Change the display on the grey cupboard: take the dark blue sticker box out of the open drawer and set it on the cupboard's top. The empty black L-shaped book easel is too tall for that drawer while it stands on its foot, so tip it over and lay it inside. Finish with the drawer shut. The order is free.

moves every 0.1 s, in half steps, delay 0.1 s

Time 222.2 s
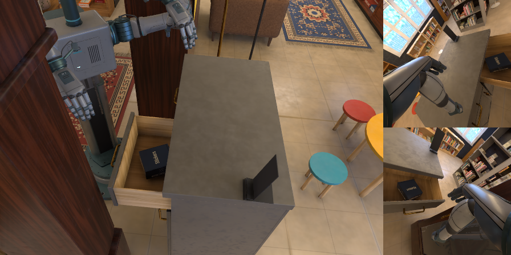C549 R417668414500600500570500428093t515490622i521603619m504605623r487605619l472601598e313635441 L495646487500600500429500571093t515510622i521397619m504395623r487394619l472398598e499661562

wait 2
L502500498502502498500
L505502493503506495500
L510502486504510491500
L515502481508514488500e499492494
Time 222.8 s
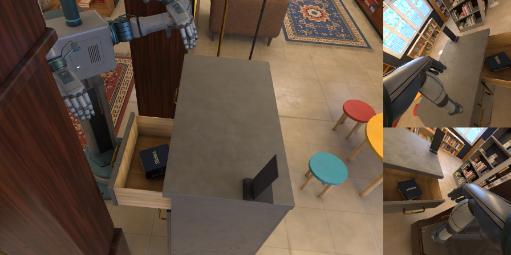C549 R417668414500600500570500428093t515490622i521603619m504605623r487605619l472601598e313635441 L496646486502600501431501573093t515510622i521397619m504395623r487394619l472398598e499660561

L518504476512518486500e497486494
L519504472511520482500e497484492
L523504468512524477500e498488490
L526504461514528475500e498486486
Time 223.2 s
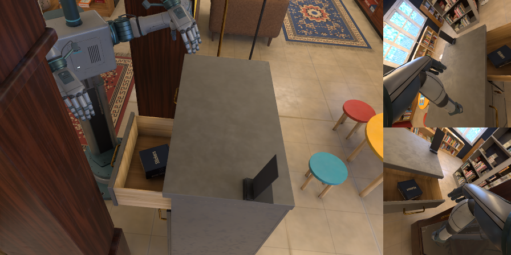C549 R417668414500600500570500428093t515490622i521603619m504605623r487605619l472601598e313635441 L500647482513599507440502580093t515510622i521397619m504395623r487394619l472398598e498658560

L529504456516532475500e496482489
L534504449515534471500e494478489
L535504445515536469500e494478489
L536504441516540467500e492476487
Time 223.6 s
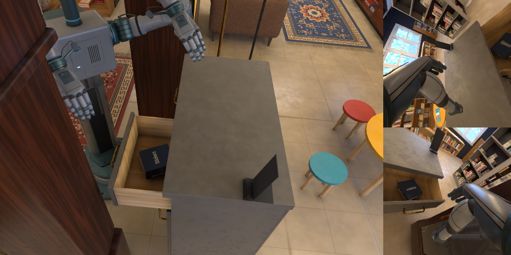C549 R417668414500600500570500428093t515490622i521603619m504605623r487605619l472601598e313635441 L507647473534593513461501592093t515510622i521397619m504395623r487394619l472398598e497654557

L540504438516540465500e490474488
L543506431516542463500e489472486
L542510429517544460500e489472486
L542514427519544458500e487472484
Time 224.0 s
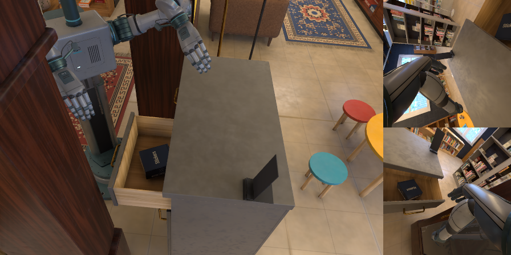C549 R417668414500600500570500428093t515490622i521603619m504605623r487605619l472601598e313635441 L518648457563577510493494600093t515510622i521397619m504395623r487394619l472398598e495648553

L543520423521546456500e484472480
L541526422520548454500e484472478
L539534422521550449500e484472477
L540538426523548449500e481472473
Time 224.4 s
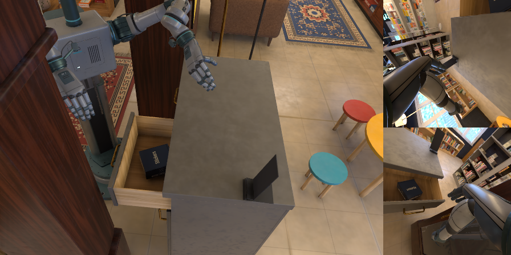C549 R417668414500600500570500428093t515490622i521603619m504605623r487605619l472601598e313635441 L526651442584555497518478596093t515510622i521397619m504395623r487394619l472398598e492641548

L541538432523548447500e481474471
L540534438523548445500e479474471
L541528448522546443500e477474472
L544514460520542442500e475476474
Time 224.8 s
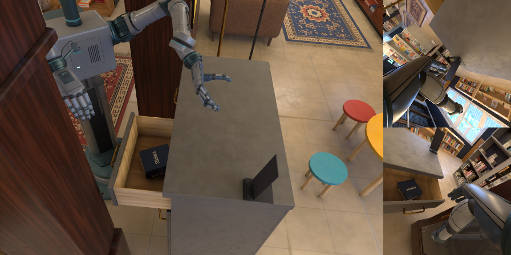C549 R417668414500600500570500428093t515490622i521603619m504605623r487605619l472601598e313635441 L535657426593521472535450579093t515510622i521397619m504395623r487394619l472398598e487635542

L547504469520540440500e475476474
L545492480520538440500e473474476
L543478490517536438500e472474479
L540464499515534436500e470476481
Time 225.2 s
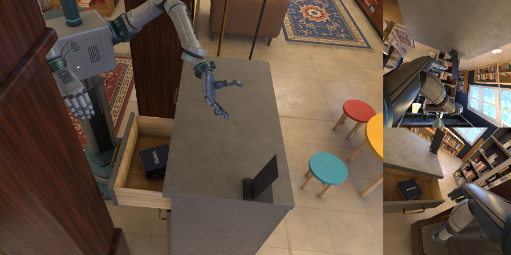C549 R417668414500600500570500428093t515490622i521603619m504605623r487605619l472601598e313635441 L546656417581484443526423558093t515510622i521397619m504395623r487394619l472398598e481630536

L536452506515532436500e470478481
L528442511513530439500e471478483
L521432517511528437500e471478485
L512428520511524437500e471480487
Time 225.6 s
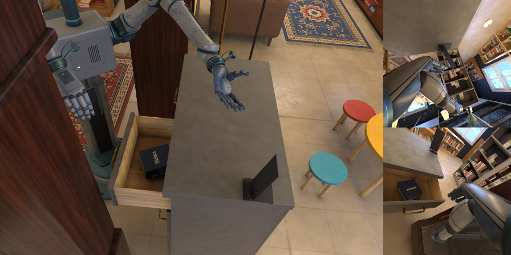C549 R417668414500600500570500428093t515490622i521603619m504605623r487605619l472601598e313635441 L552644418551459424498411546093t515510622i521397619m504395623r487394619l472398598e475625532

L506426523511522439500e472482489
L498428525510520443500e474484490
L492430526509520446500e476486492
L488434526509518448500e477488494
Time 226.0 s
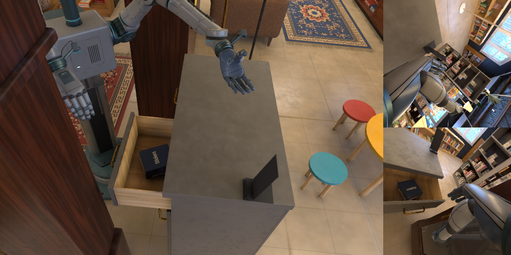C549 R417668414500600500570500428093t515490622i521603619m504605623r487605619l472601598e313635441 L551628423517451415466416542093t515510622i521397619m504395623r487394619l472398598e469620530

L484440525508516454500e479488494
L482446524507514458500e481490495
L483452521507512462500e483492497
L485462517507508468500e485494497
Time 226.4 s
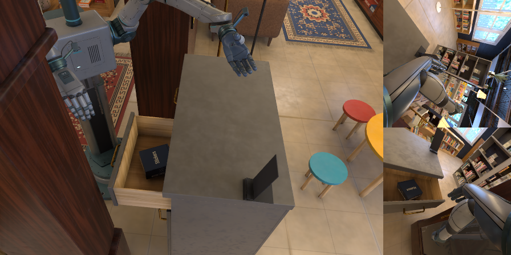C549 R417668414500600500570500428093t515490622i521603619m504605623r487605619l472601598e313635441 L547616429490455411444429542093t515510622i521397619m504395623r487394619l472398598e464618528

L486470513504508475500e487494498
L488478510503506483500e491496497
L493486507502504489500e494498499
L497492505501502494500
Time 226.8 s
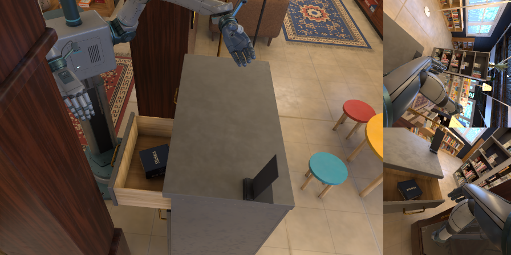C549 R417668414500600500570500428093t515490622i521603619m504605623r487605619l472601598e313635441 L544610431479461411435438543093t515510622i521397619m504395623r487394619l472398598e461617528

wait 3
Lt500503499i500496498m500498499
Lt500511497i500486493m500491495r500495498l500498499
Lt498520491i500481488m500484490r500488494l499492494
Lt501523486i500479484m500478485r500476484l498484487
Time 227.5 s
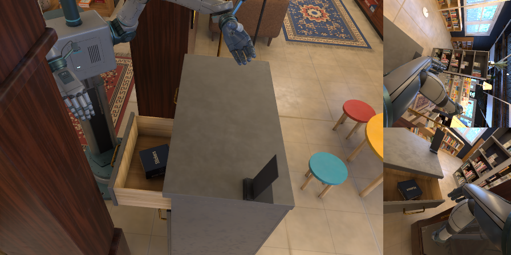C549 R417668414500600500570500428093t515490622i521603619m504605623r487605619l472601598e313635441 L543610432477461411434439543093t515513621i521392617m504393622r487394619l472398598e461616528

Lt501517486i500486487m500481484r500480484l497483484
Lt500509491i500493492m500488489r500487489l497485484
Lt500503495i500496495
Lr500497496
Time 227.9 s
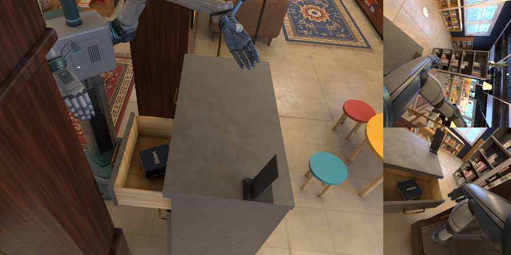C549 R417668414500600500570500428093t515490622i521603619m504605623r487605619l472601598e313635441 L543610432477461411434439543093t515536607i521372602m504370605r487371603l469380582e461616528

hold
Lr500498497l500499499e511498518
Le525500538
L500500502e531502547
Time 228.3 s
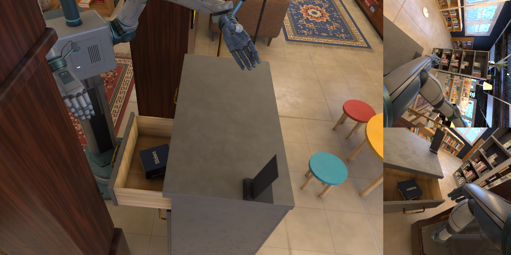C549 R417668414500600500570500428093t515490622i521603619m504605623r487605619l472601598e313635441 L543610431477461411434439543093t515537605i521369599m504368603r487368600l468376577e462616529

Le532506545
L500500500e534510543
Le534514541
Le533518537
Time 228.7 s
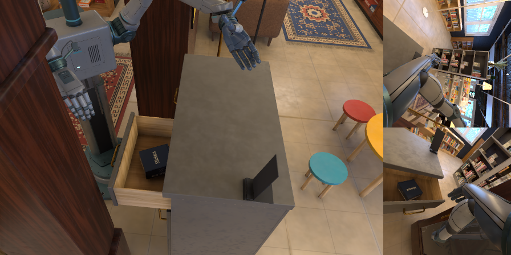C549 R417668414500600500570500428093t515490622i521603619m504605623r487605619l472601598e313635441 L543610432477461411434439543093t515537605i521369599m504368603r487368599l468376576e469618539

Le532520533
Le532522529
L500500500e529522525
Le528522521
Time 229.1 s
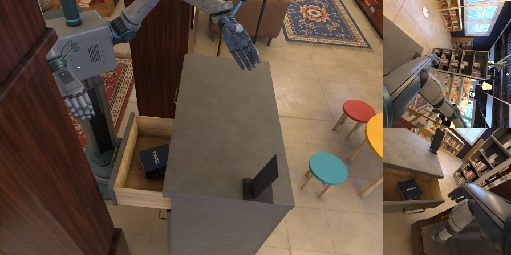C549 R417668414500600500570500428093t515490622i521603619m504605623r487605619l472601598e313635441 L543610432478461411434439543093t515537605i521369599m504368603r487368599l468376576e476622546

Le526524518
Le525526516
Le523524514
Le523524512
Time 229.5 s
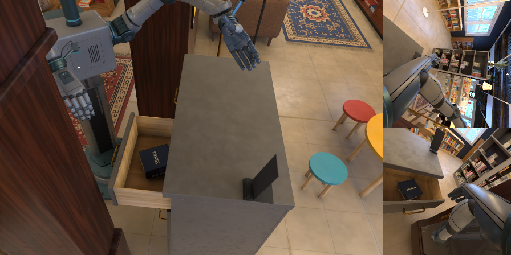C549 R417668414500600500570500428093t515490622i521603619m504605623r487605619l472601598e313635441 L543610432478461411434439543093t515537605i521369599m504368603r487368599l468376576e481627550

L498502498t500499500r500501501l501501501e520524511
L494506499501502496500t500496503i500502502m500501501e514518508
L487516498504506491500t500499500i500501500m500501500e509510506
L479526496509510484500t500501499i500501501m500501501
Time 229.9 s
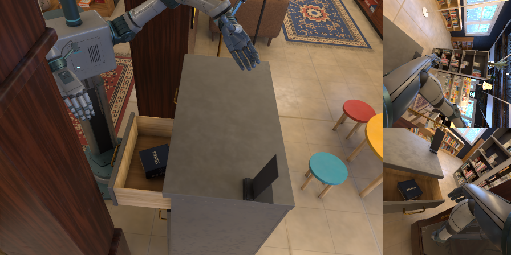C549 R417668414500600500570500428093t515490622i521603619m504605623r487605619l472601598e313635441 L543610432477462411433439543093t515535606i521370599m504368603r487368600l468377577e485631553

L470536493512514476500t500502499
L466542492513516473500
L464546490515518471500
L464546490515518471500
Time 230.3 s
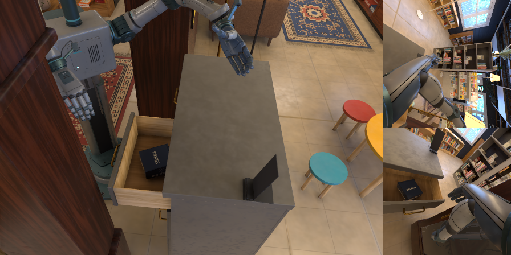C549 R417668414500600500570500428093t515490622i521603619m504605623r487605619l472601598e313635441 L536618430463474411428447545093t515536606i521371600m504369604r487369600l468377578e487634554

L462546491515518471500
L462544491515518471500
L462544491515518469500
L462546491515518469500
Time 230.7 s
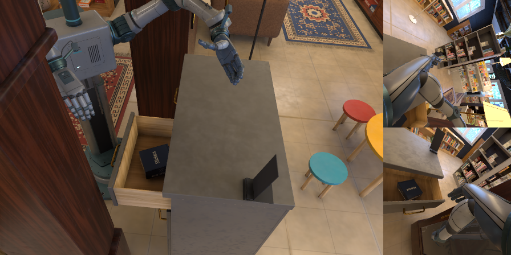C549 R417668414500600500570500428093t515490622i521603619m504605623r487605619l472601598e313635441 L528628428448493415424458549093t515536606i521371600m504369604r487369600l468377578e488635555

L462544491515518471500
L460546491515518471500
L462544491515518471500
L462544491515518471500
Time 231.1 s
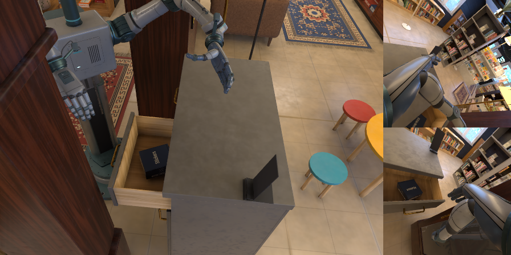C549 R417668414500600500570500428093t515490622i521603619m504605623r487605619l472601598e313635441 L520637427439512421423469555093t515536606i521371600m504369604r487369600l468377578e488635554

L459544489515518471500
L459544489515518471500
L459544489515518471500
L459544489515516471500
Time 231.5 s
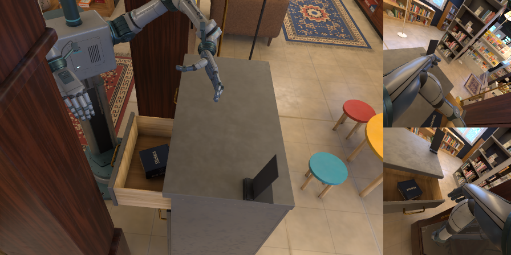C549 R417668414500600500570500428093t515490622i521603619m504605623r487605619l472601598e313635441 L510649425435538434425481563093t515536606i521371600m504369604r487369600l468377578e487634551

L459544489515516471500
L457544489515518471500
L457544489515518471500
L459546489515516471500e488488480
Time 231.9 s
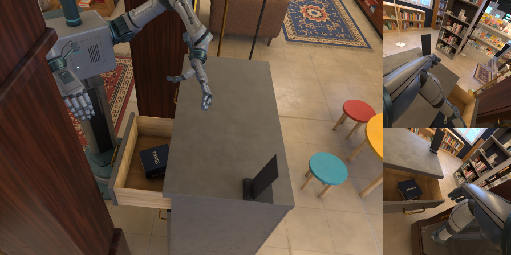C549 R417668414500600500570500428093t515490622i521603619m504605623r487605619l472601598e313635441 L501660423438558448430489571093t515536606i521371600m504369604r487369600l468377578e485631547

L459544489515516471500
L455546490515518471500
L457546489515518469500
L457546489515518471500
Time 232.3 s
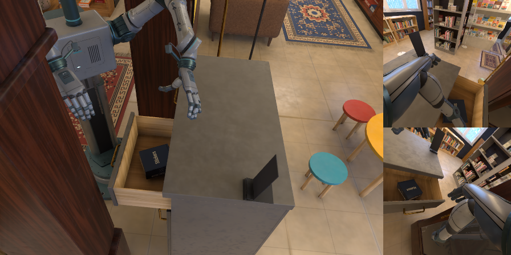C549 R417668414500600500570500428093t515490622i521603619m504605623r487605619l472601598e313635441 L492670421447576463438495578093t515536606i521371600m504369604r487369600l468377578e482628542

L457544489515516471500
L455546490515516471500
L455546488515518471500
L455546488515518471500
